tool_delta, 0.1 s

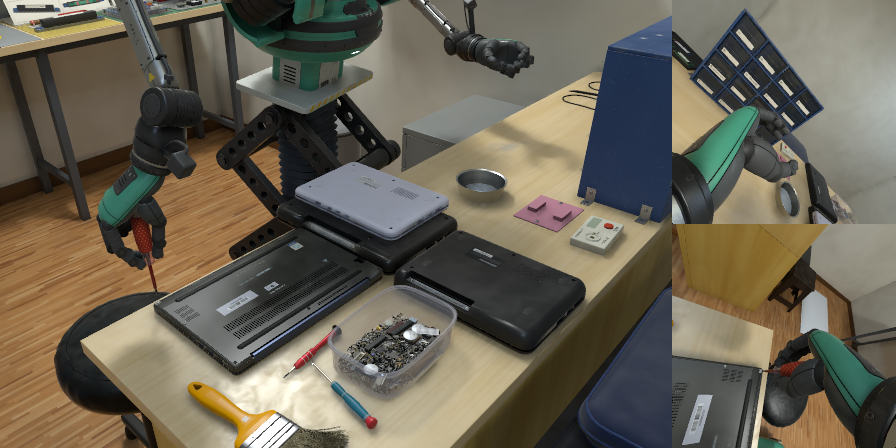R -284 479 727, 12 98 15, -90 17 -39, 9, tips 16 33 124, 24 59 125, 5 56 125, -10 43 56, -22 42 51. L 365 377 1314, -19 2 -98, -98 3 20, 42, tips 15 -18 124, 23 -75 126, 6 -75 125, -10 -40 66, -21 -39 60. Base. Camera 584, -1 51 86, 100 2 0

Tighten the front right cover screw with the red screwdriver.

R501500500498495467491t502516495i498490496m500496498r500500500l500500500 L500500500500500500501t500500500i500500500m500500500r500500500l500500500 B500500500
